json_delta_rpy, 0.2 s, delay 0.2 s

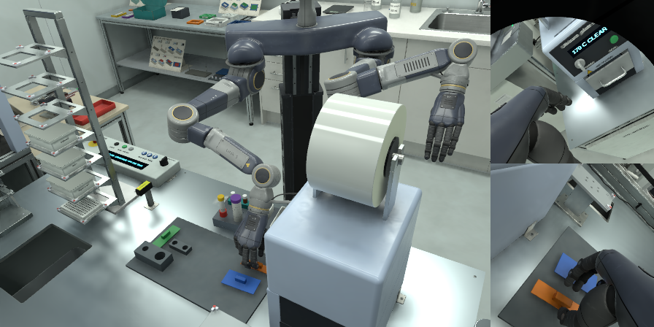R 581 -223 49, -1 0 -100, 86 -50 0, 30, tips 15 24 125, 24 69 125, 6 69 125, -10 40 66, -21 39 60. L 462 270 305, 0 0 -100, -87 50 0, 96, tips 15 12 123, 21 -106 124, 4 -106 125, -13 -107 122, -28 -104 102. Base. Camera 1340 -207 898, -82 -2 -57, 3 100 -8

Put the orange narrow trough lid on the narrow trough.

{"right": {"position": {"x": 0.0, "y": -0.1, "z": -4.7}, "grip": 0.30}}
